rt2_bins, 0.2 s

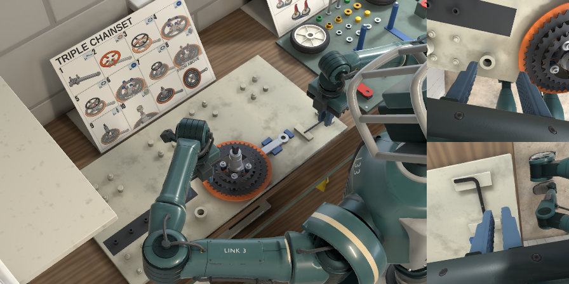R 360 -187 74, -1 0 -100, -100 5 1, 12. L 440 215 121, -1 1 -100, -13 -99 -1, 55. Base. Camera -152 691 1347, 43 -39 -81, -71 -70 -4

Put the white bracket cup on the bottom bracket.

0 128 128 128 128 128 128 227 127 167 111 128 128 129 128 128 128 128
